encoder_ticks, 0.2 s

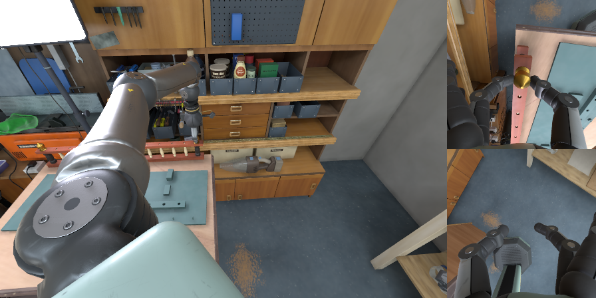R joints 111 46 -113 125 -70 -17 -102, 533 -203 219, 43 -1 -90, -2 -100 0, 40, tips 0 -30 145, 23 102 129, 0 28 147, -23 103 129. L joints 94 65 -110 46 -79 13 124, 491 684 135, 0 0 -100, -61 -79 0, 19, tips 0 20 144, 23 -97 133, 0 -17 146, -23 -97 134. Torso joints 936. Base. Head 48 42. Camera 112 65 709, 49 55 -67, 74 -67 0
3314,2567,758,3475,1250,1850,889,40,0,-30,145,23,102,129,0,28,147,-23,103,129,3119,2788,791,2569,1153,2195,3463,19,0,20,144,23,-97,133,0,-17,146,-23,-97,134,936,0,0,2048,2594,2526

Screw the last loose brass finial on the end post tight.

3316,2568,759,3476,1249,1850,889,40,0,-29,145,23,103,129,0,29,147,-23,103,129,3143,2793,751,2588,1168,2210,3148,5,0,-7,130,23,-90,138,0,21,123,-23,-90,139,936,0,0,2048,2594,2526
